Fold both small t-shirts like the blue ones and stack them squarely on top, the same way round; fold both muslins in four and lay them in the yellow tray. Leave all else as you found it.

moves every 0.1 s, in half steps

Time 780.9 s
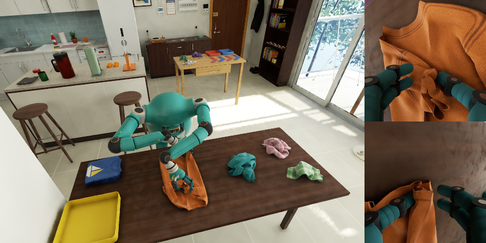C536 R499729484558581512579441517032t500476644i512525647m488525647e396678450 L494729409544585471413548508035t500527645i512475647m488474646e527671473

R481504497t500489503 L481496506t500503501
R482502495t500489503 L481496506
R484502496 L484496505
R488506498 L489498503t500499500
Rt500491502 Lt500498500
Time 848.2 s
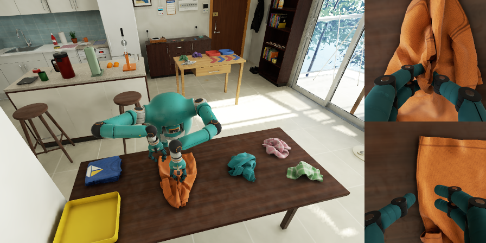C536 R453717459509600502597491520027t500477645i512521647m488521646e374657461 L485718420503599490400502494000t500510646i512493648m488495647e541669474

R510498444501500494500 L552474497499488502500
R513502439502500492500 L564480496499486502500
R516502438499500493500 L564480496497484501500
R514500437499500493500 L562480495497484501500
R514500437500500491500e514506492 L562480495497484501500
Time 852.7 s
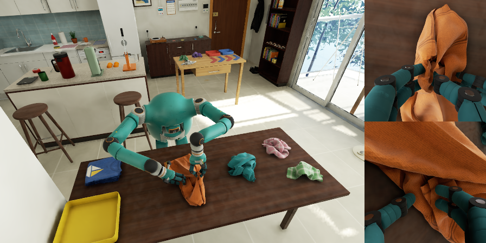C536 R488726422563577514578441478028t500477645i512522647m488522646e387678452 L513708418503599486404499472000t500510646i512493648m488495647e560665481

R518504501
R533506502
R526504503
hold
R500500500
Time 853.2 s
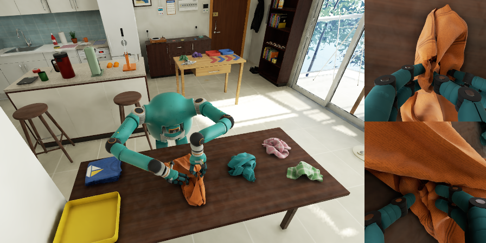C536 R492727423562577514578441478028t500477645i512522647m488522646e391679451 L513708418503599486404499472000t500510646i512493648m488495647e560665481

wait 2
Rt500502500i500498500m500498500
Rt500504500i500495500m500495500
hold
Rt500504500i500495500m500495500
Rt500504500i500495500m500495500
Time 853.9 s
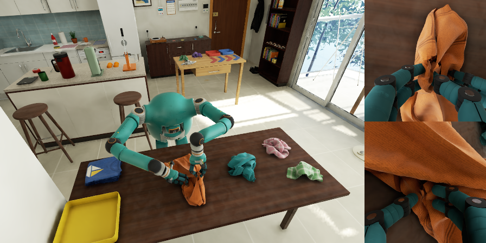C536 R492727423563577514578441478019t500481645i512517647m488517646e391679451 L513708418503599486404499472000t500510646i512493648m488495647e560665481

Rt500504500i500495500m500495500
Rt500504500i500495500m500495500
Rt500504500i500495500m500495500
Rt500504500i500495500m500495500
Rt500504500i500495500m500495500
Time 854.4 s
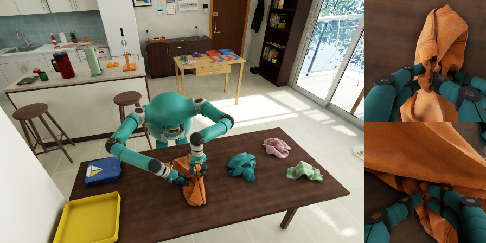C536 R492727423563577514578441478006t500487645i512510647m488510647e391679451 L513708418503599486404499472000t500510646i512493648m488495647e560665481

Rt500504500i500495500m500495500
Rt500504500i500495500m500495500
Rt500504500i500494500m500495500
Rt500504500i500494500m500495500
Rt500504501i500495500m500495500
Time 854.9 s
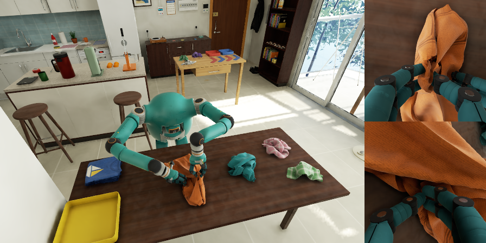C536 R492727423563577514578441478000t500492645i512503647m488503647e391679451 L513708418503599486404499472000t500510646i512493648m488495647e560665481

Rt500504500
Rt500505499
Rt500504498i500496498m500496498
Rt500508497i500493497m500493497
Rt500511494i500490495m500490495
Rt500512494i500490495m500490495
Rm500490495
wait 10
R496498500t500508495i500493496m500492496
R491496500t500498498i500505499m500503498
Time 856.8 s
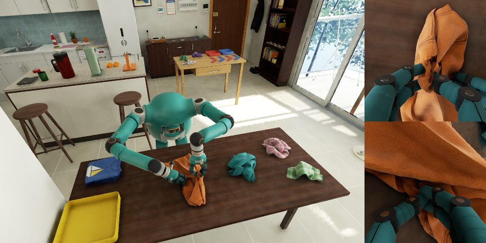C536 R492727423563577514578441478000t500496645i512500646m488501647e391679451 L513708418503599486404499472000t500510646i512493648m488495647e560665481

R488494500t500485500i500520501m500516500
R488494500t500479501i500525501m500521500
R488494500t500479502i500520501m500520501
R490496501i500513500m500515501
R493498501m500508500
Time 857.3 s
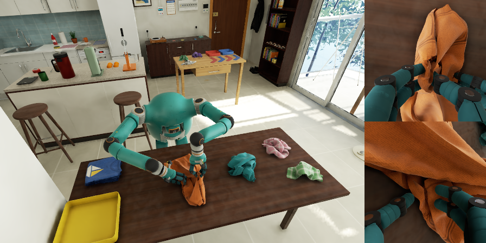C536 R489726423563577514578441478032t500474646i512523647m488523647e388679452 L513708418503599486404499472000t500510646i512493648m488495647e560665481

R496502500
R496504498m500502500
R496504498
R496504498
R497504501
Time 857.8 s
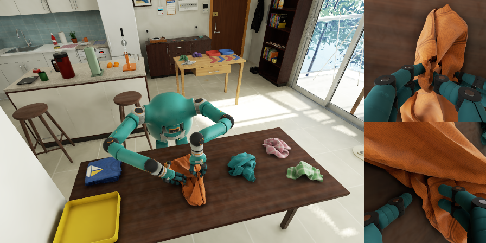C536 R488726422563577514578441478038t500472646i512527647m488527647e387679452 L513708418503599486404499472000t500510646i512493648m488495647e560665481

hold
hold
hold
R512502500
R522502498e516494495
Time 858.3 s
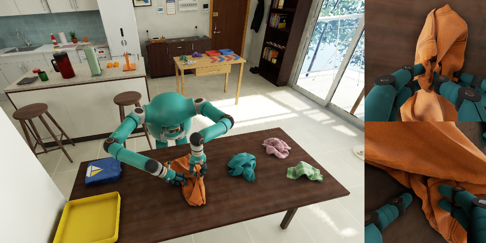C536 R489727422563577514577441478038t500472646i512527647m488527647e388679452 L513708418503599486404499472000t500510646i512493648m488495647e560665481

R528500499
R528500499
R528500499
R524500497
R516500500
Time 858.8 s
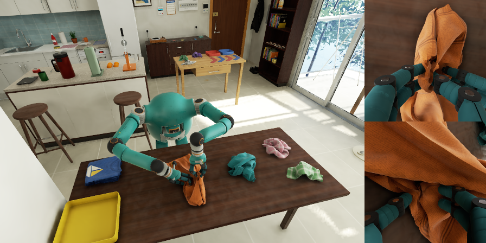C536 R496727422562577514578441478038t500472646i512527647m488527647e394679450 L513708418503599486404499472000t500510646i512493648m488495647e560665481

hold
hold
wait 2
Rt500506500i500494500m500495500
R503500499
Rt500506500m500494500
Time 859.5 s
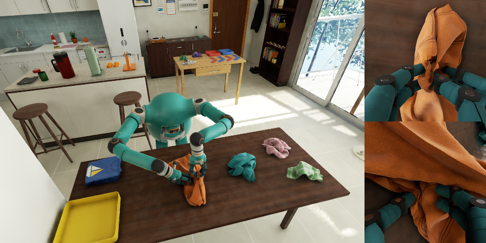C536 R497727422563577514578441478029t500477646i512522647m488523647e395679450 L513708418503599486404499472000t500510646i512493648m488495647e560665481

R504502500t500506500i500494500m500494500
R504502500t500506500i500494500m500494500
Rt500506500i500494500m500494500
R502500501t500506500i500494500m500494500
R502500501t500506500i500494500m500494500
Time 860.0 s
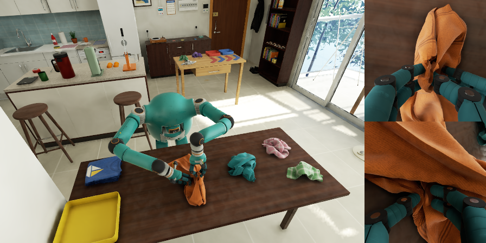C536 R498727422563577514578441478013t500485646i512515647m488515647e396679450 L513708418503599486404499472000t500510646i512493648m488495647e560665481

R504500500t500506500i500494500m500494500
Rt500506500i500494500m500494500
Rt500506500i500494500m500494500
R500502500t500506499i500494499m500494499
Rt500507499i500493499m500493499
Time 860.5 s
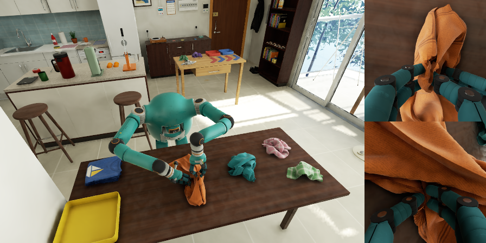C536 R498728422563577514578441478001t500491647i512508648m488509648e396679450 L513708418503599486404499472000t500510646i512493648m488495647e560665481

Rt500503499i500493499m500493499
Ri500492499m500492499
Rt500505498i500496498m500496498
Rt500510496i500493497m500493497
Rt500515494i500491495m500491495
Rt500517492i500488494m500488494
hold
Rt500516493m500488495
Lt500488495i500511495m500508497
Ri500488495 L507504499t500490496i500509496m500506498
L513510501t500492497i500508497m500505498
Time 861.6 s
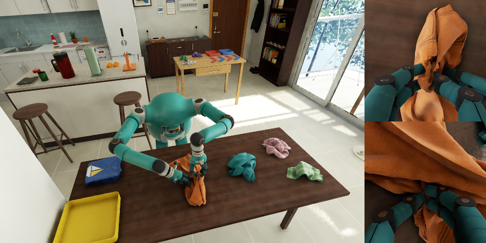C536 R498728422563577514577441478000t500491647i512507648m488508648e396679450 L514708418503599486404499472000t500510646i512493648m488495647e561665481

L518512501t500493497i500507497m500504498
L518512501
Lt500494497
Li500506497m500504498
Lt500494498m500503499
L500500500
Lt500494498i500506498
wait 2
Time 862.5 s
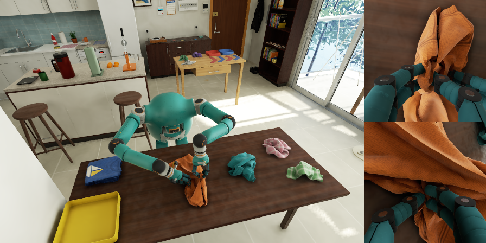C536 R498728422563577514577441478000t500491647i512507648m488508648e396679450 L516710418503599486404499472000t500511646i512493648m488495647e563666482

R490498497496498503500
R476494494493494508500
R466494491492492510500 Lt500495498
R465494490491492511500 Li500505498
R464494491491492511500
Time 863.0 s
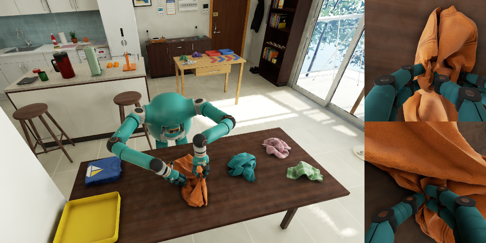C536 R491726420556582512583445486000t500491647i512507648m488508648e394677451 L516710418503599486404499472000t500511646i512493648m488495647e563667482

R465494492491490511500
R466498491492492510500e492482502
R467500489494494511500
R468502492495494509500
R470504493495494509500
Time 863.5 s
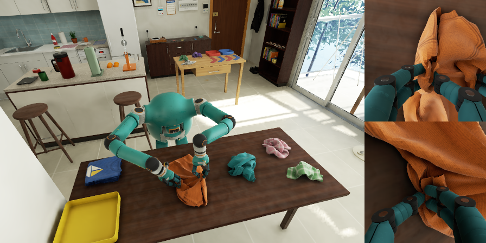C536 R482726418548587510588452495000t500491647i512507648m488507648e391673451 L516710418503599486404499472000t500511646i512493648m488495647e563666482

R470504493495494509500
R470502493495494509500
R468502492497494510500
R470502493497494510500
R471502491495494509500
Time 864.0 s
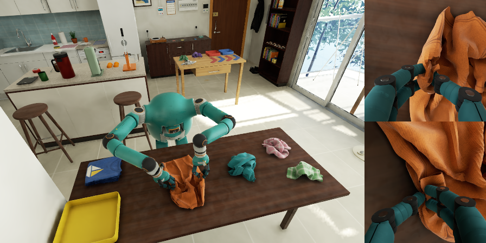C536 R474727416540591509591460502000t500491647i512507648m488507648e389672452 L516710418503599486404499472000t500511646i512493648m488495647e563666482

R470502493495494509500
R478502495496496507500
hold
hold
R500500500
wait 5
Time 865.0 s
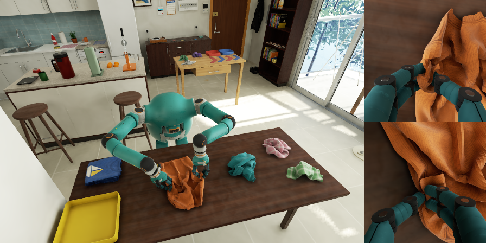C536 R470728415536593508593463505000t500491647i512507648m488507648e387672453 L516710418503599486404499472000t500511646i512493648m488495647e563666482

R488500498500498500500 L510504503500498504500t500493497i500506497m500504498
R476498494 L519508506501496510500t500490496i500509496m500506497
R472498494498498499500e480494507 L525512509503496511500t500487494i500511495m500509496
R472498494498496499500e483494506 L523512508501498510500t500487494
R472498494e485494506 L523512508501498510500
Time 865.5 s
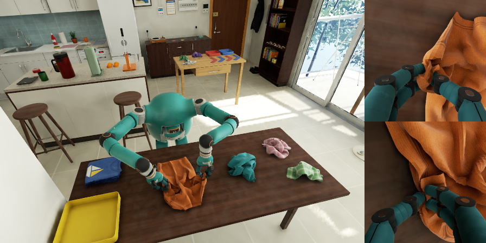C536 R464727413537593508592463508000t500491647i512507648m488507648e384671454 L521713420495599487405492469000t500510646i512494647m488496646e569669485

R471498491500496500500e484496507 L523510508501498510500
R473498492498496499500e485498506 L523512508503498511500
R472498494e483502506 L523512508503498511500
R473500494500498500500 L523518508500496512500
R477500496 L522524510499496513500
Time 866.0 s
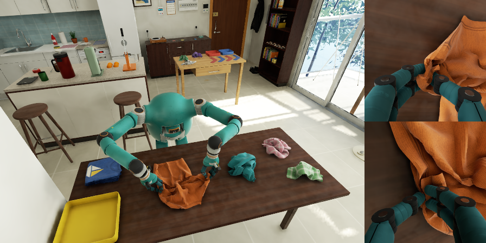C536 R456727411537592508592462510000t500491647i512507648m488507648e379671456 L527717422485598488407482467000t500510646i512494647m488496646e576672489

R478500495501500498500 L524526511501496514500
R476504494 L524526511501498514500
R476504494499500497500 L524526511500498516500
R476502494499500497500 L524526511500496516500
R476502494501500498500 L524526511501496514500
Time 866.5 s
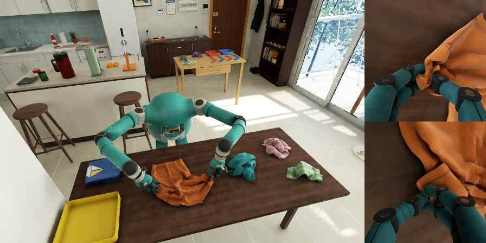C536 R450727409539592508591460510000t500495646i512506648m488501645e375672458 L533724425472595488412470464000t500510646i512494647m488496646e585678496

R480502496501500498500 L522524510500496512500
R488500498 L513516505500498509500
L504506502
R498500499
hold
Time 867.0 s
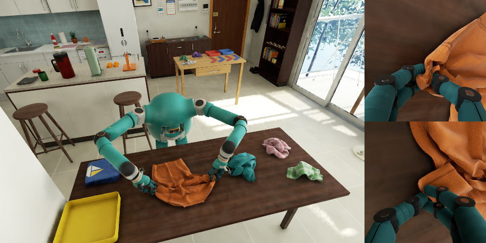C536 R448728409540591508591459510000t500495646i512506648m488501645e374672458 L535726426467594488414465463000t500510646i512494647m488496646e588681500

hold
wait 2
R496500500501500498500 L505502503502500501500
R489502499 L508504507503500504500
R486502497500500496500 L510504508502500505500
R486502497 L511502506502500505500
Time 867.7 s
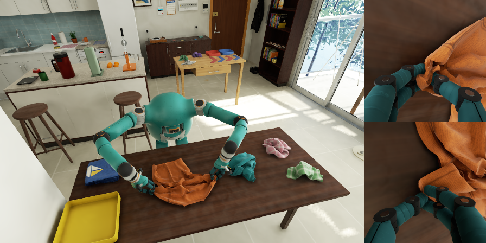C536 R446728408542590509590457510000t500495646i512506648m488501645e372673459 L537727427465593489415463462000t500510646i512494647m488496646e589681501

R486502497502500496500 L511504506502500505500
R486502497502500496500 L511504506502500505500
R485502499500500496500 L510504508502500505500
R485502499500500496500 L510504508502500505500
R486502497 L510504508502500505500
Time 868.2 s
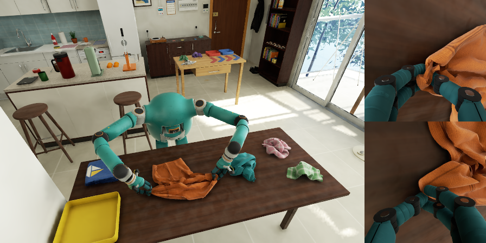C536 R442728408545589509588454510000t500495646i512506648m488501645e370674461 L539728429460591491417460462000t500510646i512494647m488496646e591682504

R488502498501500498500 L511504506503500504500
R492500498501500498500
L502500501
hold
hold
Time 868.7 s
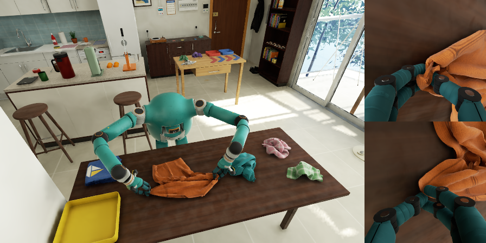C536 R440728407546588510588453510000t500495646i512506648m488501645e369674461 L540728430459591491417459461000t500510646i512494647m488496646e591683504

hold
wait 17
R501504498 L499504502
R503508495 L499508502
R504508493 L499510502
R504508493e506500497 L497508501
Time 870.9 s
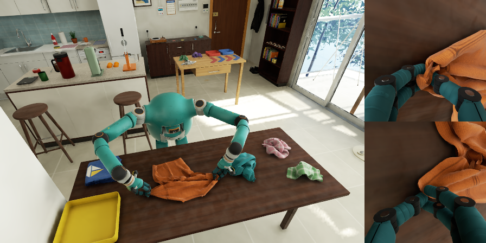C536 R441730406546588510588453510000t500495646i512506648m488501645e370675460 L540730430459591491417459461000t500510646i512494647m488496646e592683505

Re505496498 L497506501e500498500
Le500494500
L500500500499500502500
R500502500
hold
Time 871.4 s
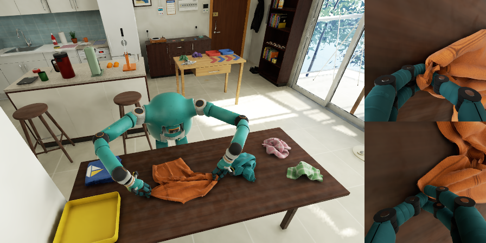C536 R441730406546588510588453510000t500495646i512506648m488501645e371674460 L540730430458591491418458461000t500510646i512494647m488496646e592683505

hold
B499500500
B494500500
B485500500
B473500500
B462500501
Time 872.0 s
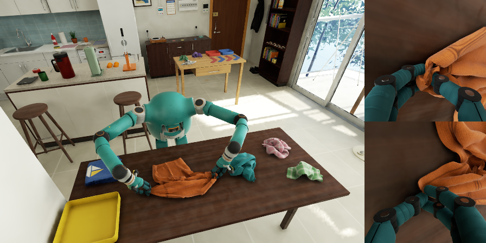C536 R440731411546588510588453509000t500495646i512506648m488501645e369674466 L539731435458590491418458461000t500510646i512494647m488496646e591683511

B453500501
B445499501
B439499500
B436500500
B434500501
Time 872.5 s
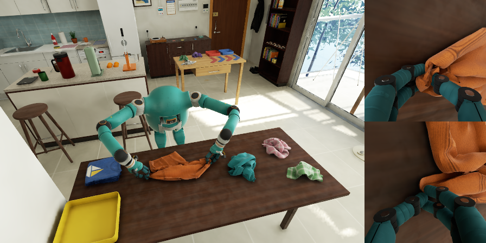C536 R434730441546588510588453510000t500495646i512506648m488501645e363674495 L532730465458591491418458461000t500510646i512494647m488496646e584683540

L502500501 B433500501
B435500501
B439500500
B445500500
B452500500
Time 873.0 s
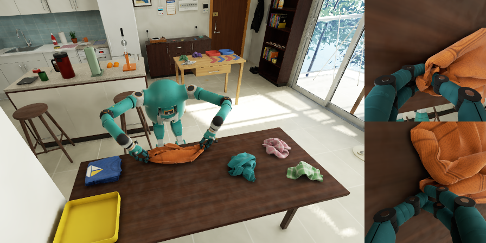C536 R427730474546588510588453510000t500495646i512506648m488501645e356674528 L526730499458591491418458461000t500510646i512494647m488496646e578683574

B461500501
B471500501
B482500500
hold
hold
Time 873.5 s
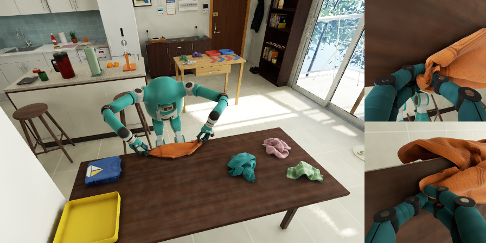C536 R425730488546588510588453510000t500495646i512506648m488501645e354674542 L523730513459591491418458461000t500510646i512494647m488496646e575683588

hold
hold
hold
hold
hold
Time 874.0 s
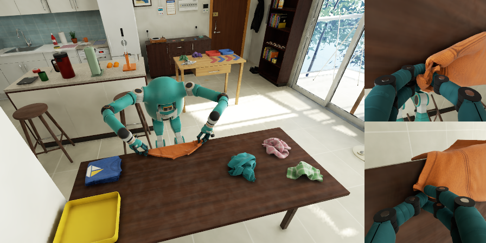C536 R425730487546588510588453510000t500495646i512506648m488501645e354674541 L523730512458591491418458461000t500510646i512494647m488496646e575683587

hold
hold
hold
hold
hold
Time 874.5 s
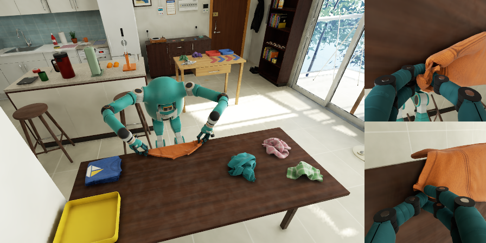C536 R425730487546588510588453510000t500495646i512506648m488501645e354674541 L523730512458591491418458461000t500510646i512494647m488496646e575683587

hold
hold
hold
hold
hold
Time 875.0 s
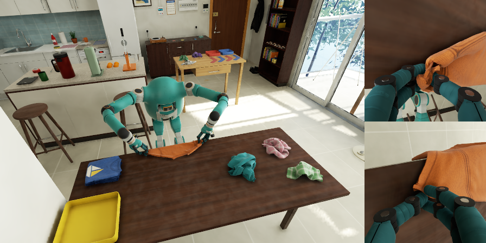C536 R425730487546588510588453510000t500495646i512506648m488501645e354674541 L523730512458591491418458461000t500510646i512494647m488496646e575683587

hold
hold
hold
hold
hold
